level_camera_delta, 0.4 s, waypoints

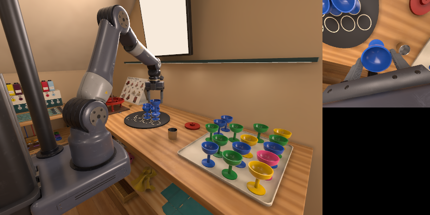R -41 238 890, 1 100 -1, 98 -1 -22, 71. Base. Camera 445, -1 30 95, 100 2 0

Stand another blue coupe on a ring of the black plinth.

R435544599501500500494 B500500500
